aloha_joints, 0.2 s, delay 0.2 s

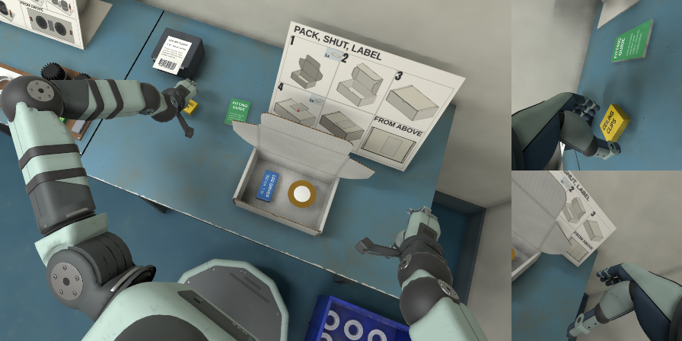R joints 165 25 22 133 33 1 -4, 450 -195 1068, 0 0 -100, 100 0 0, 81, tips 13 -10 103, 18 89 104, 3 90 105, -11 90 102. L joints 120 58 21 102 25 30 -62, 499 445 843, -2 34 -94, -100 -4 1, 61, tips 12 -3 105, 18 -76 106, 3 -76 106, -10 -77 102. Torso joints 745. Base. Camera 211 -20 1777, 24 18 -95, 58 -82 -1
[2.090, 1.019, 0.360, 1.785, 0.436, 0.521, -1.078, 0.76, 0.012, -0.003, 0.105, 0.018, -0.076, 0.106, 0.003, -0.076, 0.106, -0.010, -0.077, 0.102, 2.872, 0.431, 0.391, 2.314, 0.568, 0.023, -0.073, 1.00, 0.013, -0.010, 0.103, 0.018, 0.089, 0.104, 0.003, 0.090, 0.105, -0.011, 0.090, 0.102, 0.745, 0.000, 0.000, 0.000]

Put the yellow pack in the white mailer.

[1.983, 1.001, 0.351, 1.712, 0.304, 0.508, -1.127, 0.77, 0.012, -0.002, 0.105, 0.018, -0.077, 0.106, 0.003, -0.077, 0.106, -0.010, -0.077, 0.102, 2.873, 0.430, 0.392, 2.315, 0.568, 0.023, -0.072, 1.00, 0.013, -0.010, 0.103, 0.018, 0.089, 0.104, 0.003, 0.090, 0.105, -0.011, 0.090, 0.102, 0.746, 0.000, 0.000, 0.000]
